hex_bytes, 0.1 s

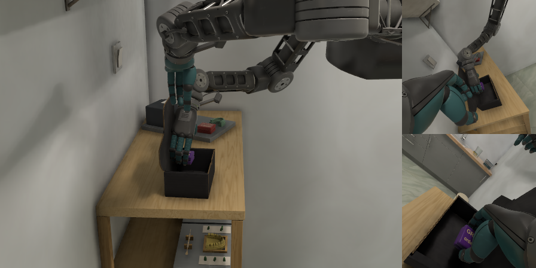R -51 536 1240, -11 99 2, -16 0 -99, 43, tips 14 15 124, 20 73 125, 4 73 125, -13 72 122. L -38 315 1042, 1 100 1, 13 1 -99, 34, tips 15 -22 125, 21 -72 125, 4 -71 125, -13 -72 122. Base. Camera 1473, 0 35 94, 100 1 0

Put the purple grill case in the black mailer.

81080088D800800800B38800800800800800800800800800800800800800800800800800800A41800800800800800800800800800800800800800800800
